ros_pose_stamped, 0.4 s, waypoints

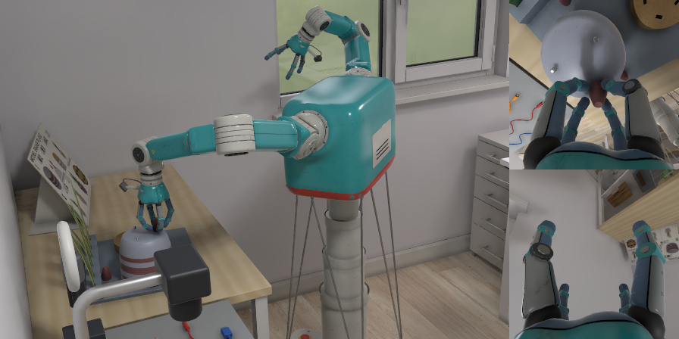R 329 -278 434, 64 1 -76, 53 72 46, 126, tips 0 -73 123, 72 0 123, 0 72 123, -72 0 123. L 338 555 161, 0 1 -100, 81 -58 -1, 28, tips 0 23 123, 19 0 123, 0 -19 123, -21 0 124. Base. Camera -674 1853 920, 44 -82 -35, -89 -46 -5
right_pose: {position: {x: 0.3288, y: -0.2781, z: 0.4342}, orientation: {x: 0.352, y: 0.871, z: 0.135, w: 0.316}}
right_gripper: {position: 0.1261}
right_thumb: {thumb_x: 0.0000, thumb_y: -0.0726, thumb_z: 0.1232}
right_index: {index_x: 0.0724, index_y: 0.0000, index_z: 0.1232}
right_middle: {middle_x: 0.0000, middle_y: 0.0724, middle_z: 0.1233}
right_ring: {ring_x: -0.0725, ring_y: 0.0000, ring_z: 0.1232}
left_pose: {position: {x: 0.3382, y: 0.5551, z: 0.1608}, orientation: {x: -0.890, y: -0.456, z: -0.002, w: 0.004}}
left_gripper: {position: 0.0282}
left_thumb: {thumb_x: 0.0000, thumb_y: 0.0230, thumb_z: 0.1231}
left_index: {index_x: 0.0192, index_y: 0.0000, index_z: 0.1228}
left_middle: {middle_x: 0.0000, middle_y: -0.0186, middle_z: 0.1231}
left_ring: {ring_x: -0.0207, ring_y: 0.0000, ring_z: 0.1237}
base: {forward: 0.0000, left: 0.0000, turn_left: 0.000}

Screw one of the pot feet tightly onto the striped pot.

right_pose: {position: {x: 0.3287, y: -0.2779, z: 0.4343}, orientation: {x: 0.352, y: 0.871, z: 0.135, w: 0.316}}
right_thumb: {thumb_x: 0.0000, thumb_y: -0.0725, thumb_z: 0.1232}
right_index: {index_x: 0.0723, index_y: 0.0000, index_z: 0.1233}
right_middle: {middle_x: 0.0000, middle_y: 0.0723, middle_z: 0.1233}
right_ring: {ring_x: -0.0723, ring_y: 0.0000, ring_z: 0.1233}
left_pose: {position: {x: 0.3381, y: 0.5560, z: 0.1580}, orientation: {x: -0.890, y: -0.455, z: -0.002, w: 0.005}}
left_gripper: {position: 0.0202}
left_thumb: {thumb_x: 0.0000, thumb_y: 0.0216, thumb_z: 0.1233}
left_index: {index_x: 0.0133, index_y: 0.0000, index_z: 0.1228}
left_middle: {middle_x: 0.0000, middle_y: -0.0111, middle_z: 0.1232}
left_ring: {ring_x: -0.0217, ring_y: 0.0000, ring_z: 0.1227}
base: {forward: 0.0001, left: 0.0000, turn_left: 0.000}
